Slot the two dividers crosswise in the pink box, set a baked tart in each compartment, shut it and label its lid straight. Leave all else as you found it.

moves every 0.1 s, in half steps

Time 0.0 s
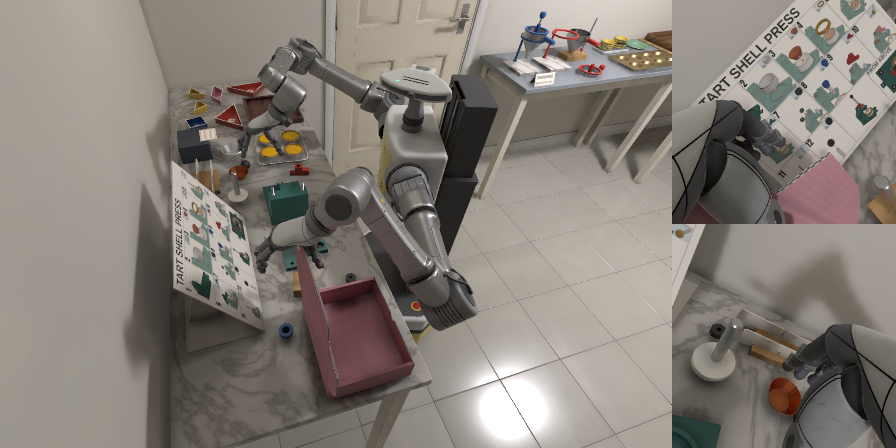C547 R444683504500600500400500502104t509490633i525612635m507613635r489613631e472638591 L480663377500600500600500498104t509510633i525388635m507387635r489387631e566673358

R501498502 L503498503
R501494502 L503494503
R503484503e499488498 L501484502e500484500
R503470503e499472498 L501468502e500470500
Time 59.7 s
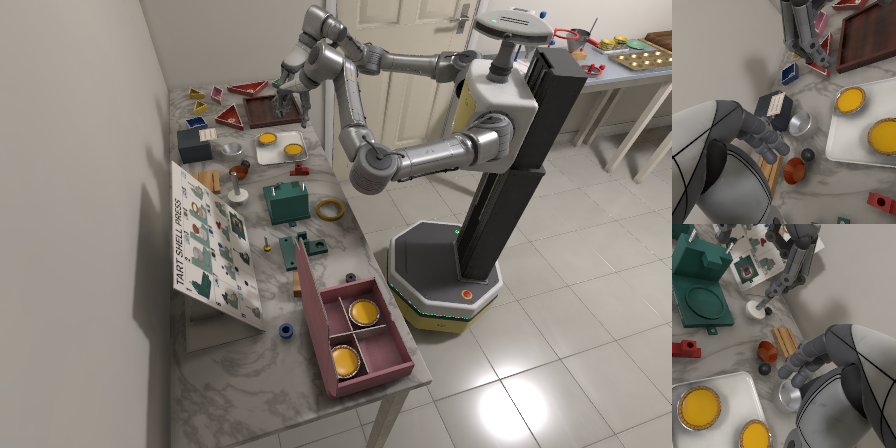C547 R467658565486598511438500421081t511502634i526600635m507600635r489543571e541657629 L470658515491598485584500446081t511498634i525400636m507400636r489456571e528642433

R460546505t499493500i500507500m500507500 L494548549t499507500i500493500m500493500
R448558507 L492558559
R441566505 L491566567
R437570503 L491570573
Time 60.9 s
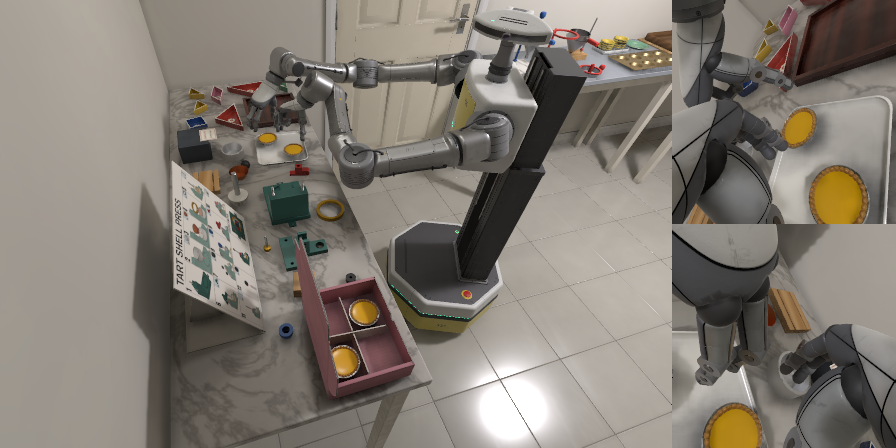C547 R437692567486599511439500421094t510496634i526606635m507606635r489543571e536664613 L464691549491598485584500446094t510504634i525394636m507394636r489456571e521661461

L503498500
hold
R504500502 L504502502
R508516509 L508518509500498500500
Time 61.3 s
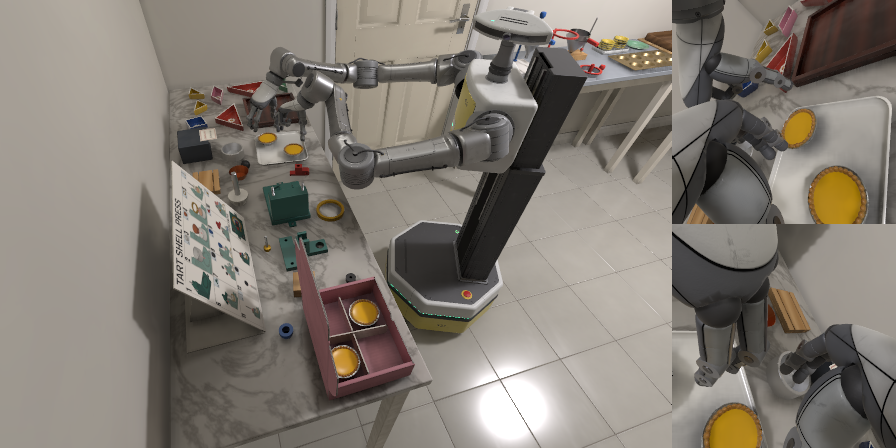C547 R437692567486598511439500421094t510496634i526606635m507606635r489543571e536664613 L465692549491598485584500446094t510504634i525394636m507394636r489456571e521661461

R511534517 L513534515e502518512
R510546515 L510546512e504524507
R506548508 L505548506e505528503
R503548500 L503550500e507532502
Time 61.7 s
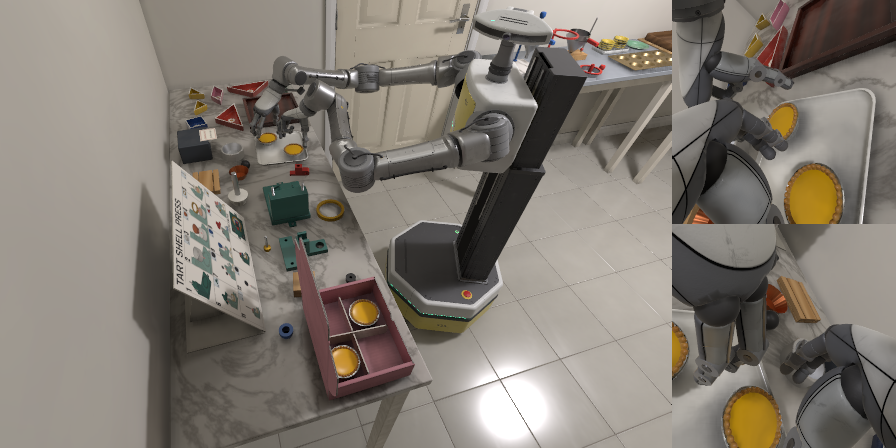C547 R438702570486598510439500421094t510496634i526606635m507606635r489543571e538670616 L466702552491598485584500446094t510504634i525394636m507394636r489456571e522666462

R503548500 L502548499e508534501
R503544500 L503544500501500502500e507528502
R503538500 L503538500
R503522497 L503522500
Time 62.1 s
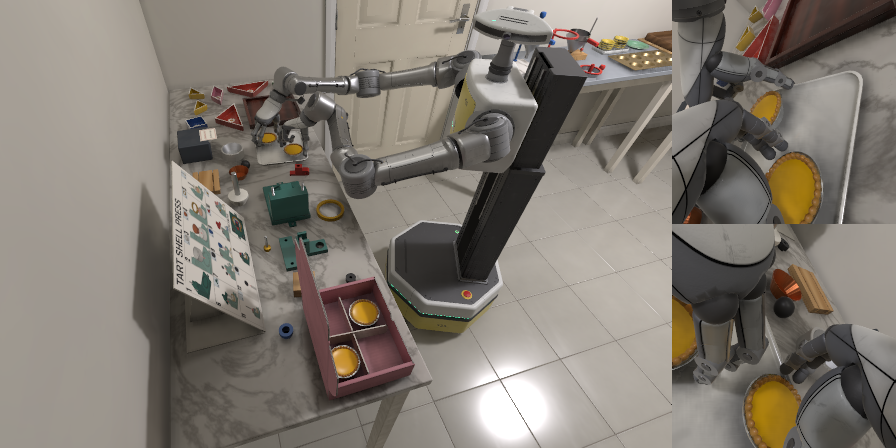C547 R438711570486598511439500421094t510496634i526606635m507606635r489543571e540675615 L466711551490598485584500446094t510504634i525394636m507394636r489456571e523671462

R503506497
L502498499
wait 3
Rt500502500i500496500m500496500 Lt501496500i500502499m500503499
Rt501504500i500495500m500495500 Lt501495500i500503499m500504499
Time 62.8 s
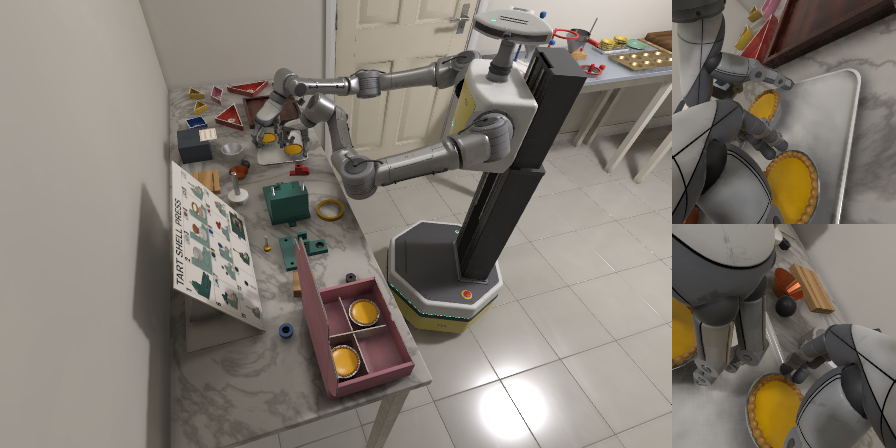C547 R438711569486598511439500421093t510496634i526605635m507606635r489543571e540675615 L466712552490598486584500446093t510503634i525394636m507395635r489456571e523672462

Ri500495500m500495500 Lt501495500i500503500m500505500
Rt501503500i500495500m500495500 Lt501495500i500505500m500506500
Rt501503500i500495500m500495500 Lt501495500i500506500m500506500
Rt501504500i500495500m500495500 Lt501495500m500505500
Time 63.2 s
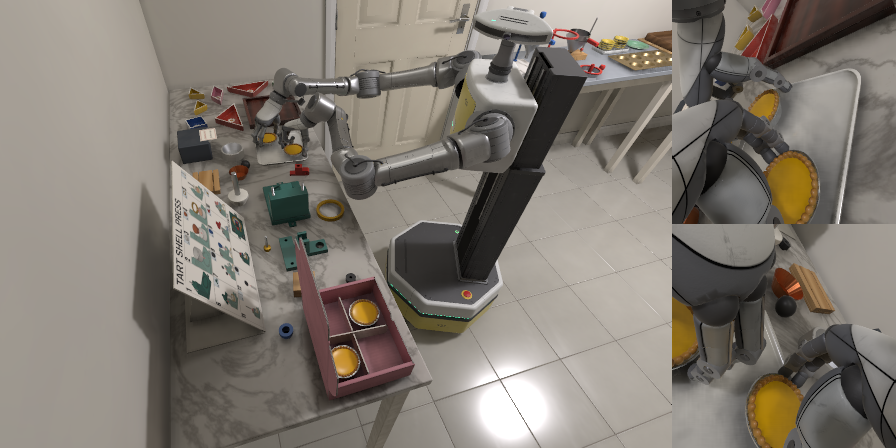C547 R438711569486598511439500421081t510501634i526598635m507599635r489543571e540675615 L466711551490598486584500446079t511497634i525401635m507402635r489456571e523672462

Ri500495500m500495500 Lt501495500i500505500m500505500
Rt501503500i500495500m500495500 Lt500499500i500506500m500501500
Rt500499500i500495500m500500501
Ri500495500m500501500 Lt500499500i500501500
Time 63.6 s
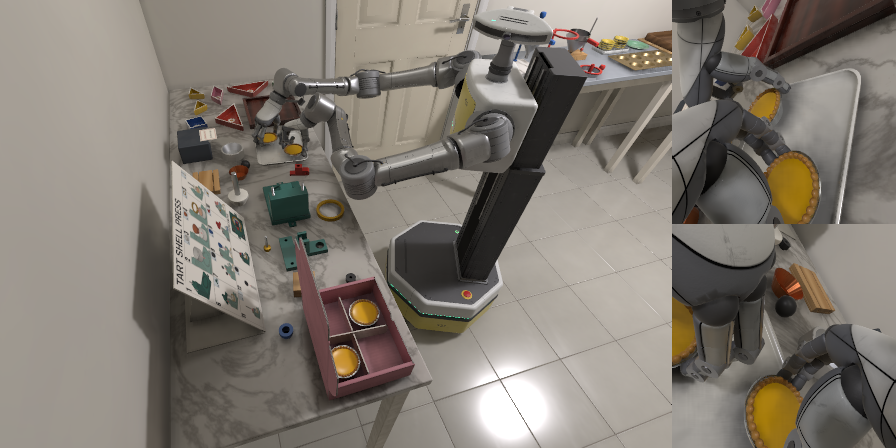C547 R438711569486598511439500421075t511503634i526593635m507595635r489543571e540675615 L466712551490598486584500446074t511495634i525406635m507404635r489456571e523672462

Rt500504500i499499500m500498500 Lt500493500i500501500m500502500r500500499
Rt500506500r500500497 Lr500500497
Lm500503500
Rt500505500i500498500m500497500r500500497 Lt500495500i500503500r500500497
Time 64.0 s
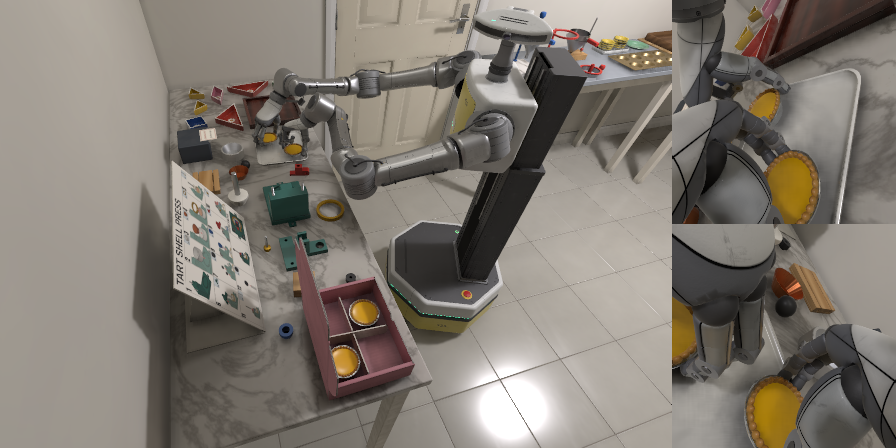C547 R438711569486598511439500421073t511504634i525593635m507595635r489544569e540675615 L466712551490598486584500446072t511493634i526406635m507404635r489456569e523672462

Rt500504500r500501497 Lt500495500r500499497
Rt500504500i500497500 Lt500495500m500503500
Rt500504500
R503486500 L503488500
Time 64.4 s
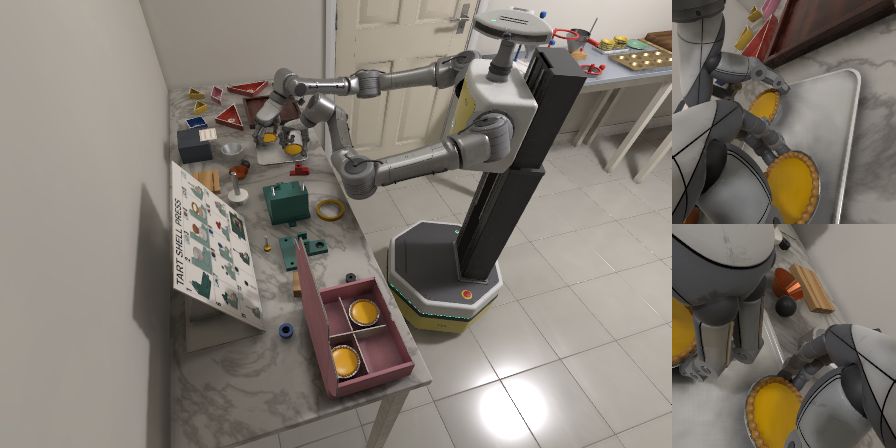C547 R438711569486598511439500421072t511505634i526592635m507594636r489544566e540675615 L466712551490598486584500446071t512493634i526407635m507405635r489455566e523672462

R503468500 L503468500
R503444500 L502442499
R504424499 L502420499
R510410502 L503406495500506500500
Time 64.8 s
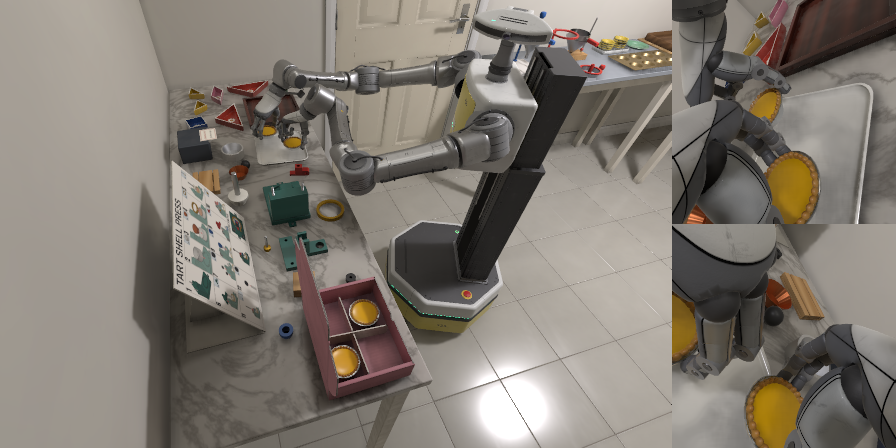C547 R438701570486598511439500421071t511505634i525592635m507594636r489544566e539670616 L466701551490599486584501446070t512492634i526407635m507405635r489455566e522667462

R519402507t499504500 L503402482500516500500
R532402513t499505500i500497500m500497499 L501402470500524500500e496440467
R540404516t499505500 L502404465500530500500
R545406520t499505500 L501408460500534500500t500495500i500503500m500504500
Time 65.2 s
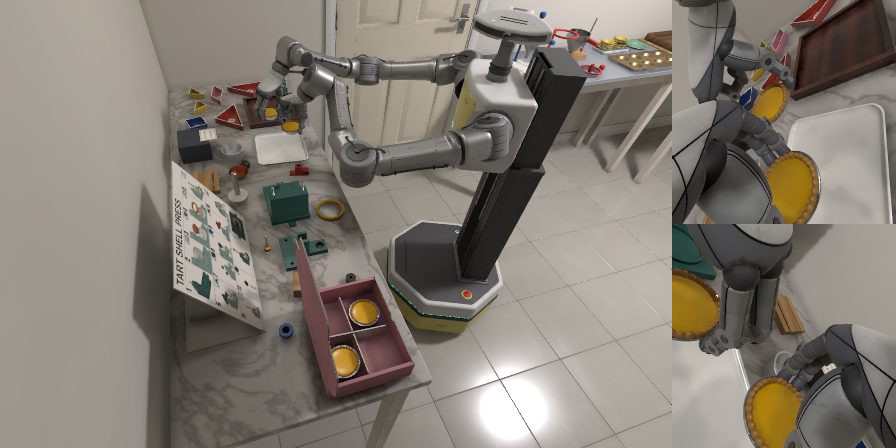C547 R444681572485598511439500421070t511505634i526591635m507593635r489544566e539663621 L466681546488598487575501434069t512492634i526407635m507405635r489455566e521655455

R546408521t499505500 L499410459499536498500
R545412520t499505500m500498500 L501412460499534498500
R542418519t499505500 L500418463502530499500
R534432516500500497500t499505500e505462519 L501432470502526499500
